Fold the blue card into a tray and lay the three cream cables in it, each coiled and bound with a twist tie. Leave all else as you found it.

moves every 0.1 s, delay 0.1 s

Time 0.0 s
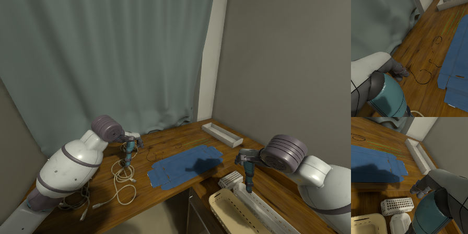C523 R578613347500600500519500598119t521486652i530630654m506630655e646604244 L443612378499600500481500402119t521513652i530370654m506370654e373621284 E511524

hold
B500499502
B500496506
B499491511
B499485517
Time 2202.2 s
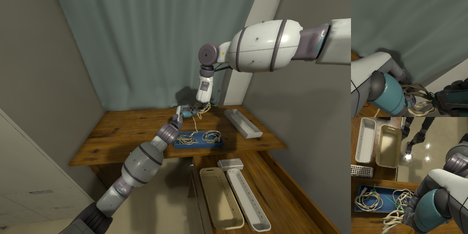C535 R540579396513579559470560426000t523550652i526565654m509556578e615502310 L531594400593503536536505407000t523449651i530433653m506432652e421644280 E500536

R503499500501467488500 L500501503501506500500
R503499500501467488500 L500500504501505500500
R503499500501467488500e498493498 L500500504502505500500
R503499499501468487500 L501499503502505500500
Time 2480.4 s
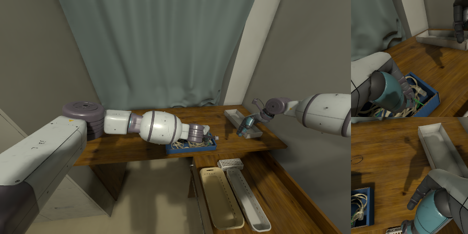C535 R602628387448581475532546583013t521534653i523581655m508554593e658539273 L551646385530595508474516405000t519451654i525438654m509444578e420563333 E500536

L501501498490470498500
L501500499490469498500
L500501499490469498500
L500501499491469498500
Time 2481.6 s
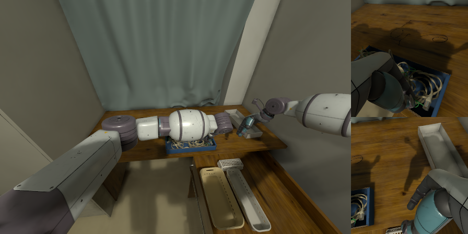C535 R602628387448581475532546583013t521534653i523581655m508554593e658539273 L551646384531595508583477449000t519451654i525438654m509444578e449578333 E500536

L501500499490470498500e525487501
L501500499491470498500e523482502
L501498500491470498500e521482502
L501500499490472498500e519487502
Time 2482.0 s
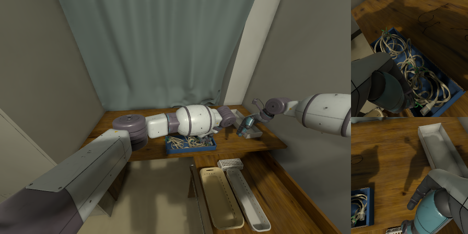C535 R602628387448581475532546583013t521534653i523581655m508554593e658538274 L551646384531595508595471487000t519451654i525438654m509444578e459575333 E500536

L500499500493482499500
L500499501
hold
hold
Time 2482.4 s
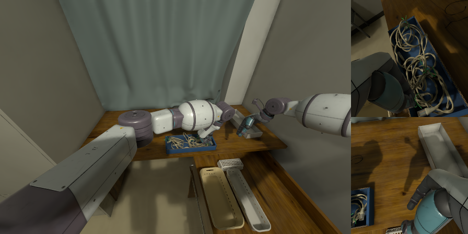C535 R602628387448581475532546583013t521534653i523581655m508554593e658539273 L551646384530595508593469521000t519451654i525438654m509444578e463572333 E500536

hold
L500500500496488499500e505495500
L500500500492475498500e510493500
L501499501491469497500
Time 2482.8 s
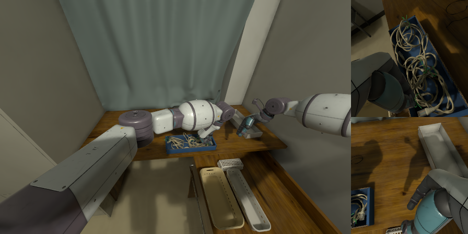C535 R602628387448581475532546583013t521534653i523581655m508554593e658539274 L552646384530595507593469522000t519451654i525438654m509444578e465571334 E500536

L501499500490469497500e509497499
L501499500490470497500
L500497501490470498500
L499501500490470498500e499501500
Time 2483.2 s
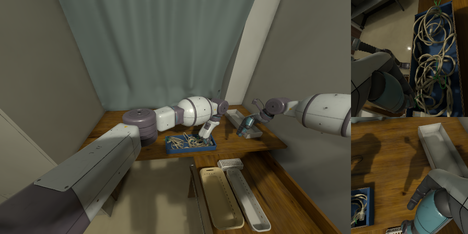C535 R602628387448581475532546583013t521534653i523581655m508554593e658539273 L552645384530595508568472568000t519451654i525438654m509444578e468570333 E500536

L500500501490469497500
L500498502490469497500
L500499501490470496500
L500499501490470496500e481506502
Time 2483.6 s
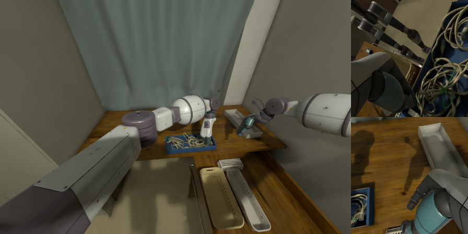C535 R602628387448581475532546583013t521534653i523581655m508554593e658539273 L552645384529595508531483594000t519451654i525438654m509444578e467572333 E500536

L500499501490470497500e477502502
L499499501490470497500
L500499500490470497500
L499500501491469496500
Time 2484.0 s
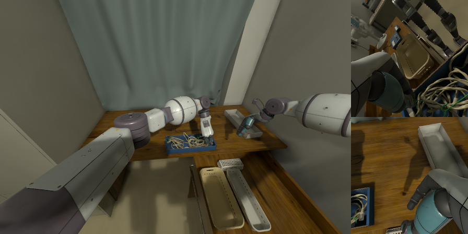C535 R602628387448581475532546583013t521534653i523581655m508554593e658539273 L552645384529595508492494600000t519451654i525438654m509444578e459575333 E500536

L499499501491469496500
L499499501491469496500
L499499500490470496500
L499499501490470496500
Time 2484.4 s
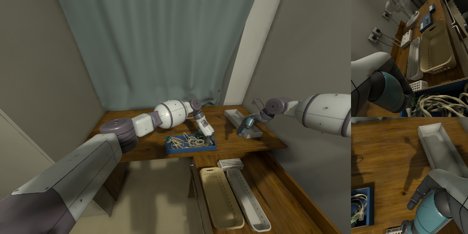C535 R602628387448581475532546583013t521534653i523581655m508554593e658539273 L552645385529595508445510583000t519451654i525438654m509444578e444581332 E500536

L499500501491471497500
L500500500495482497500
L500500499499493498500
hold
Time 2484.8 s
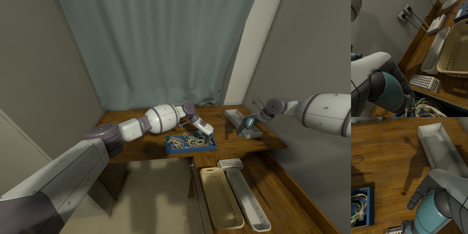C535 R602628387448581475532546583013t521534653i523581655m508554593e658539273 L552645385529595507419521555000t519451654i525438654m509444578e432585330 E500536

hold
hold
L499500500496490496500
L498500500492478492500
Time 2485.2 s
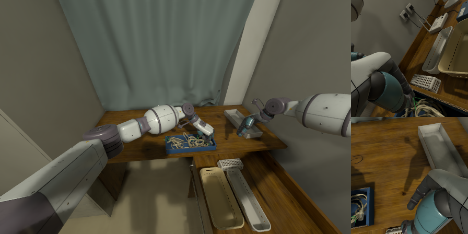C535 R602628387448581475532546583013t521534653i523581655m508554593e658539273 L552645385530595508419521554000t519451654i525438654m509444578e431586330 E500536

L496501500491473491500
L497500500491473490500
L498500501490473490500
L498501500489473490500
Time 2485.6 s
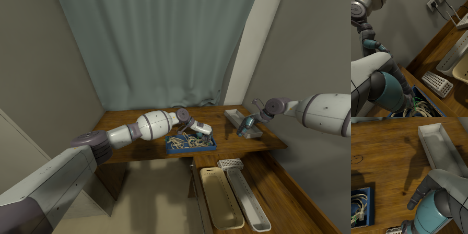C535 R602628387448581475532546583013t521534653i523581655m508554593e658539273 L552645385537592508409535521000t519451654i525438654m509444578e419591325 E500536

L498500500488474490500
L498500500488475490500
L499501499492482493500
L499500500495489496500
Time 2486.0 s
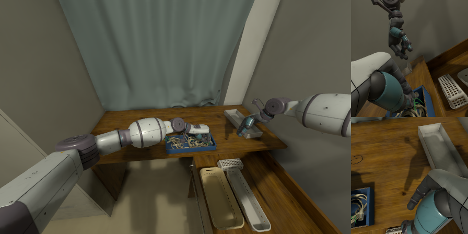C535 R602628387448581475532546583013t521534653i523581655m508554593e658539273 L551645385546588508414547479000t519451654i525438654m509444578e408591322 E500536

L501501499496493497500
L500500500497493498500
L500500500497494498500e500468511
L501498500497494498500e505459514
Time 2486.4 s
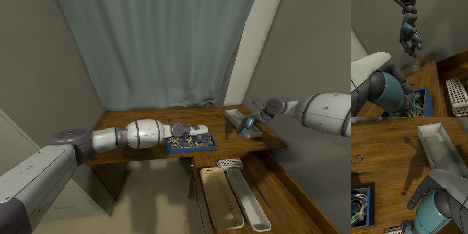C535 R602628387448581475532546583013t521534653i523582655m508554593e658539273 L551645385549587508420549465000t519451654i525438654m509444578e405583324 E500536

L503501497496494498500
L501500498496494498500
L498499502495491498500
L497502502492487497500
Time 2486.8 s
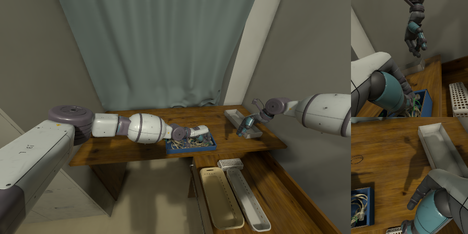C535 R602628387448581475532546583013t521534653i523581655m508554593e658539274 L552645385552585509426550456000t519451654i525438654m509444578e410562331 E500536

L497501502492486497500
L498502500490484497500
L499500500488480496500e516480504
L500500500485477496500e509490502
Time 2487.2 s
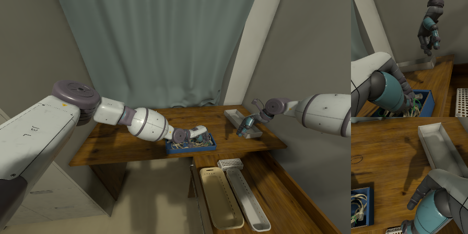C535 R602628387448581474532546583013t521534653i523581655m508554593e658539274 L551645385555583509439547436000t519451654i525438654m509444578e419545335 E500536

L500502498484476496500e505499501
L501500499484475496500e504502501
L501500498483475497500e501508500
L501501497483476497500e499516500
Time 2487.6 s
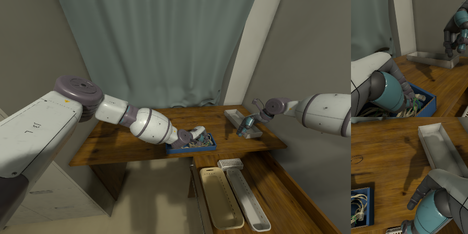C535 R602628387448581475532546583013t521534653i523581655m508554593e658539274 L550645386557582510469533411000t519451654i525438654m509444578e421543335 E500536

L501500498483476497500e497523499
L501501498483475498500e500524499
L501500498483475498500
L502499498483476497500
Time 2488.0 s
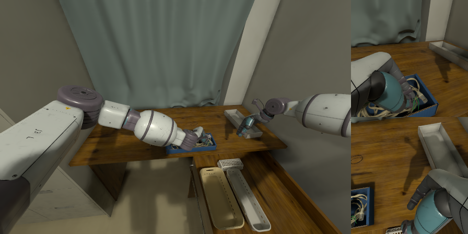C535 R602628387448581475532546583013t521534653i523581655m508554593e658539274 L550646385557582510504509400000t519451654i525438654m509444578e420551335 E500536

L503499499483476497500e517500504
L502500499483475497500
L502499499483475497500
L502499500483476497500e512520500
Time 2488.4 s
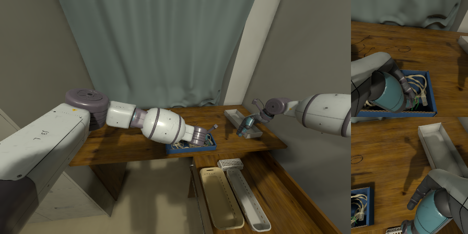C535 R602628387448581475532546583013t521534653i523581655m508554593e658539274 L550646385557582510534487407000t518450654i525438654m509444578e426553336 E500536

L502498500483476497500e509536497
L501500500483475498500
L501500500483475498500
L502498500483476497500
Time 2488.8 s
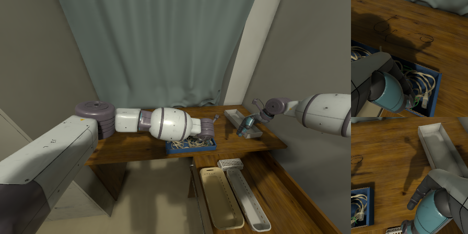C535 R602628386448581475532546583013t521534653i523581655m508554593e658539273 L550646384557582510566462435000t518450654i525438654m509444578e430564335 E500536

L502500500483476497500
L501500500483476497500
L501499500483475497500
L501499500483475497500
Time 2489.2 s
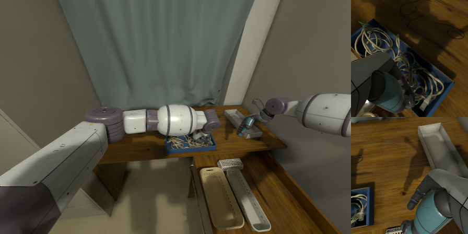C535 R602628387448581475532546583013t521534653i523581655m508554593e658539273 L550645384557582510580447473000t518450654i525438654m509444578e436569335 E500536

L501500500483476497500e516508499
L502499500485479498500e515520495
L502499500488484498500e516547487
L501501500491487498500e519566479
